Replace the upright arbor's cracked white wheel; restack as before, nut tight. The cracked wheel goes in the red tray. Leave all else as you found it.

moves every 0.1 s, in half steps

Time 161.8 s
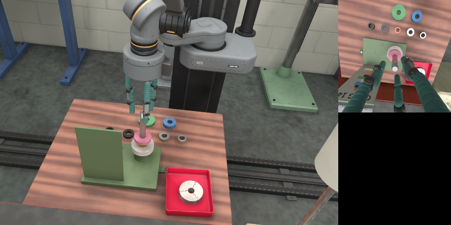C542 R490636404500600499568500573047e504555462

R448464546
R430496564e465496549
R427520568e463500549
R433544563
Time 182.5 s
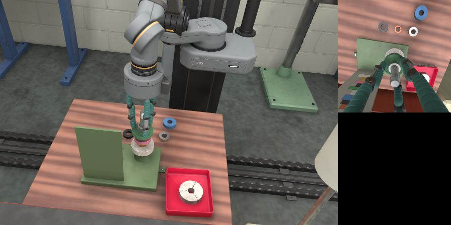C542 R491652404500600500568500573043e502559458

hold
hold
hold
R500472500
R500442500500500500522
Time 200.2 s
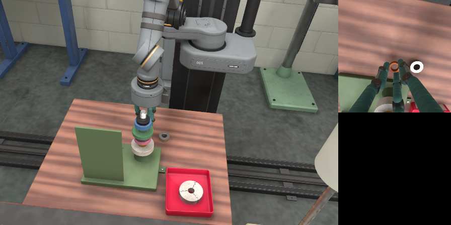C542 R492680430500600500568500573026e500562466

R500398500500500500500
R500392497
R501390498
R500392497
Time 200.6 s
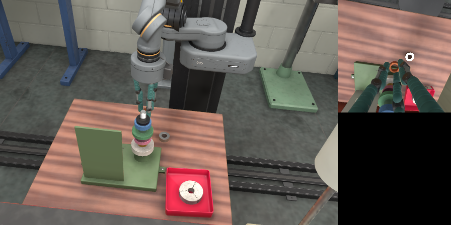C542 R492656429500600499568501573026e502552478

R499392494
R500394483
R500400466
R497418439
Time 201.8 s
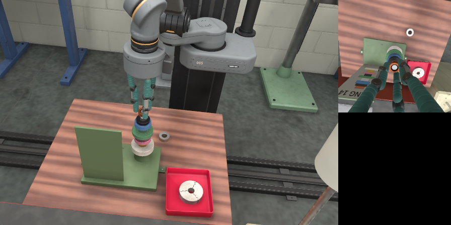C542 R491637404500600500568500573026e503556461

hold
hold
hold
R501510498
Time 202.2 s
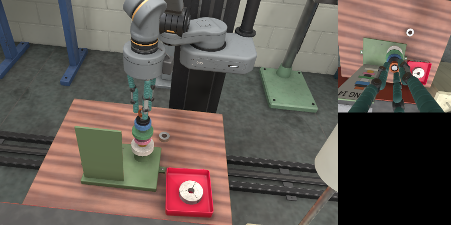C542 R491637404500600500568500573026e503556461

R500520500
R500522500
R500518500500500500514
R500510500
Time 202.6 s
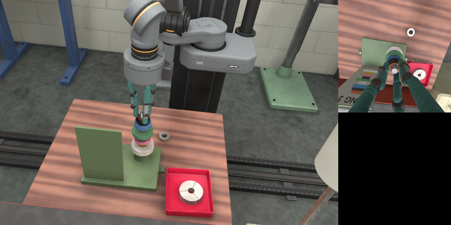C542 R491641404500600500568500573027e503557461

hold
hold
hold
hold
hold
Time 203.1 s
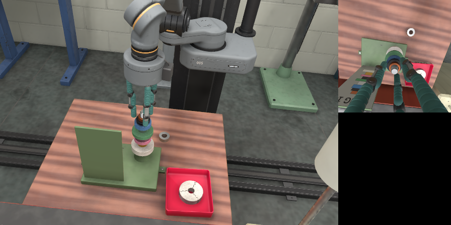C542 R491642404500600500568500573040e503557461

hold
R499474502
R502448504500500500514
R509448511500496500500
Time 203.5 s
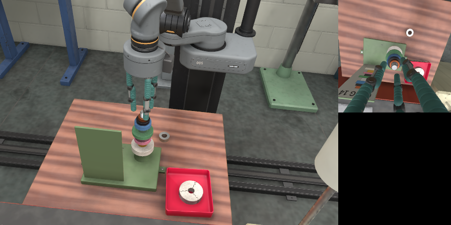C542 R491635404500600500568500573045e503555462

R514464518500490500500
R515480523500478500500
R518492527500468500500
R522500531501464498500
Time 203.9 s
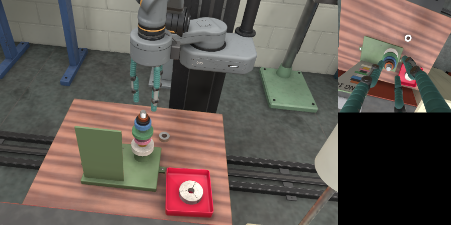C542 R495631410500600499553501585054e505552467

R526504536501464498500
R526508536500464500500
R525512537500464500500
R525516535503464500500
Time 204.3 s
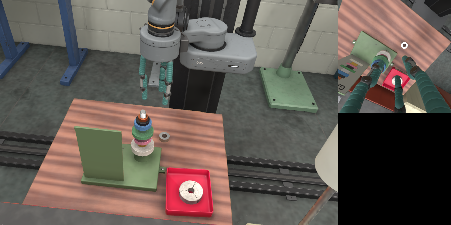C542 R500633418500600499528501596054e507549475

R524522532503464500500
R522530531500468500500
R521538529500474500500
R519560528501484498500
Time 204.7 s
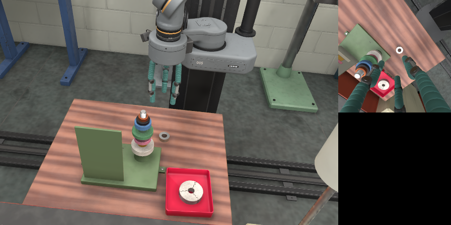C542 R505641424500600500506500600054e509548480

R517584524
R512600518
R507604510e498528469
R505606506e497540463
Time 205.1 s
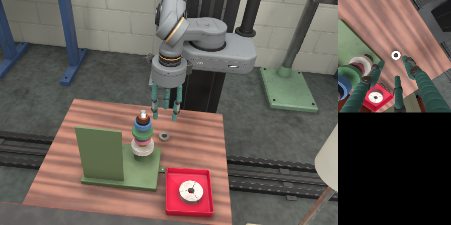C542 R508663428500600501505499600054e509552475

R505602506e499540460
R505586506
R503564502
R500534503
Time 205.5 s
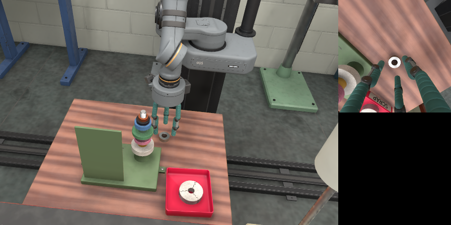C542 R509679429500600501505499600054e509560467

hold
hold
hold
R501516498
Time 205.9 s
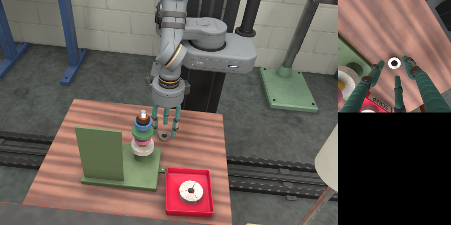C542 R509680429501600500505500600054e509560466

R500532497
R500536497
R500532500499500502475
R500520500
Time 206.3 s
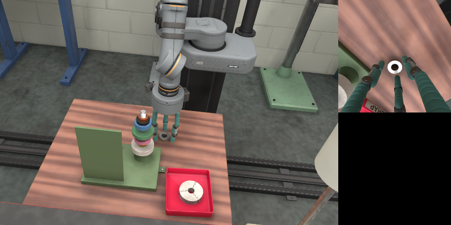C542 R509688429500600500505500600050e509565462

R500508500
hold
hold
R500500500
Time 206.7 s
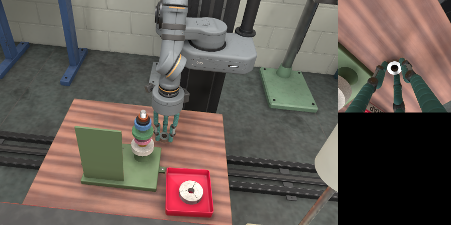C542 R509688428500600500505500600036e509565461

hold
R500496500500500500492
R500474500
R500448500
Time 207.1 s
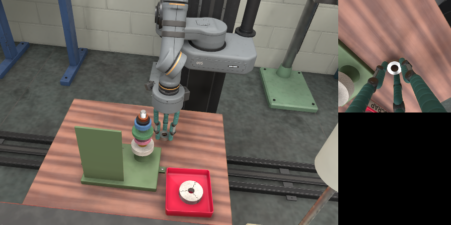C542 R509684428500600500505500600036e509564463

R498426499501496498500
R497416498501490498500
R496406495500482500500
R496400492502476501500
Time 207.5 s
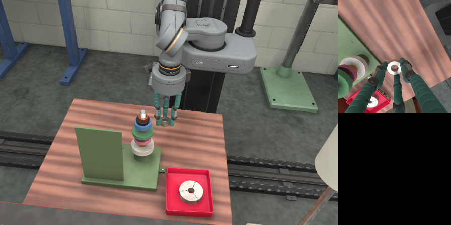C542 R508665428501600499495501600036e509554472

R496398492502474501500
R494398491500472500500
R491398489500470500500
R488402482502470501500
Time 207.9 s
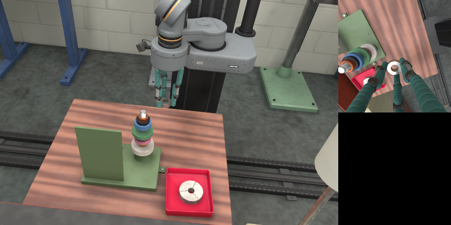C542 R506643426500600499474501597036e509548481

R480414469502472501500
R469428454502474501500
R455446439500478500500
R447464426500482500500
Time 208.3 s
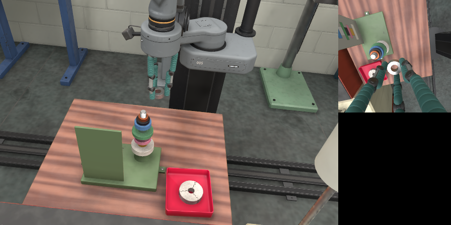C542 R499628415501600500457500590036e508549475

R446492425500484500500
R454516433499486502500
R472532460
R489538485e489518487
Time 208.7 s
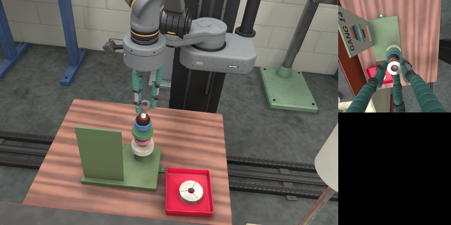C542 R491632404500600501451500587036e504554461

R497536498
R498526499
R501516498
hold
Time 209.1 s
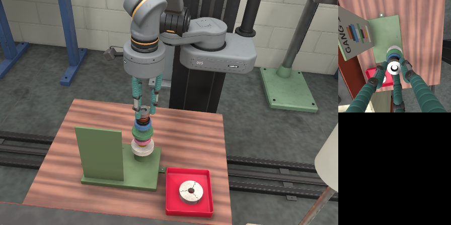C542 R491636404500600500451500587036e503556461

hold
R500506500501532498490
R500506500500568500500
R500506500500592500500
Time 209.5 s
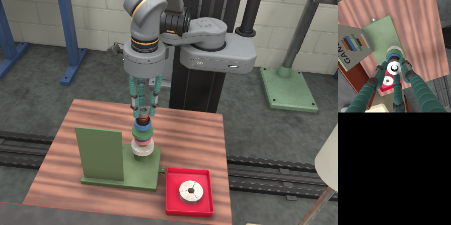C542 R491636404500600500473500596036e503556461

R500506500501602498500
R500506500500608500500
R500506500500610500500
R500506500501610498500e496506499
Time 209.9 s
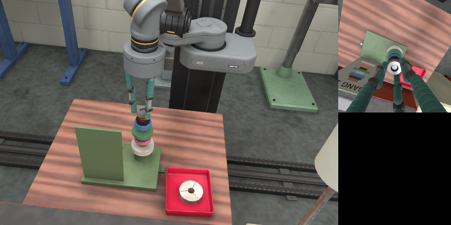C542 R491636404500600500558500581036e504555461

R500506500500608500500
R500506500500608500500
R500506500500610500500
R500506500500610500500
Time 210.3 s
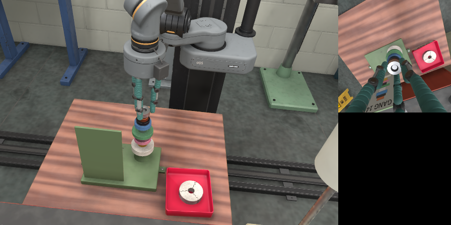C542 R491636404500600500599500514036e504556461

R500506500500610500500
R500506500500610500500
R500506500500608500500e497504498
R500506500500610500500
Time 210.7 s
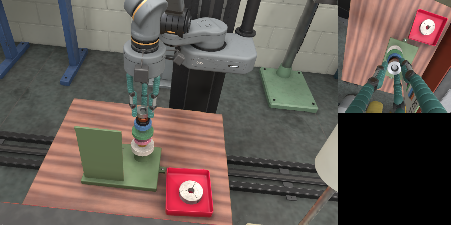C542 R491636404500600500578500438036e504555461

R500506500500610500500
R500506500500610500500
R500506500500610500500
R500506500500610500500
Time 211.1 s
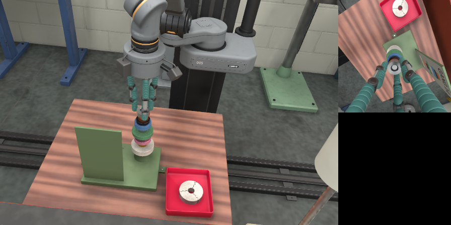C542 R491636404500600500518500402036e504555461

R500506500500610500500
R500506500500610500500e497504500
R500506500500610500500
R500504500500610500500
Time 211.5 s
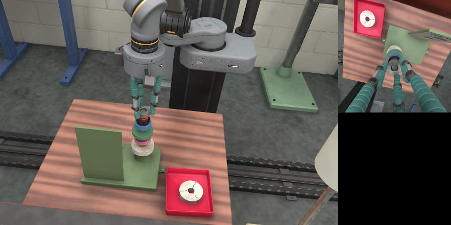C542 R491637404500600500432500426036e504555461

R500504500500610500500
R500504500500610500500
R500504500502610501500
R500504500502610501500e498506496
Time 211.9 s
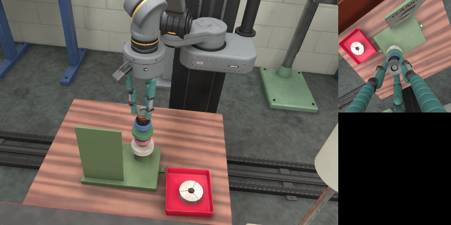C542 R491637404500600500400500499036e505554461

R500504500500606500500
R500506500500578500500
R500506500500550500500
R500506500501526498500
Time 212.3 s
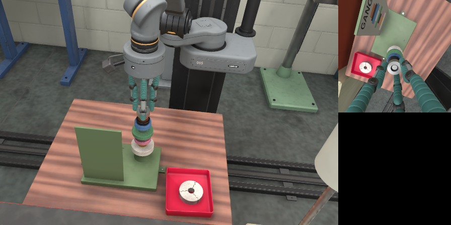C542 R491637404500600500412500548036e504555461

hold
hold
R500504500500484500511
R500500500500464500500
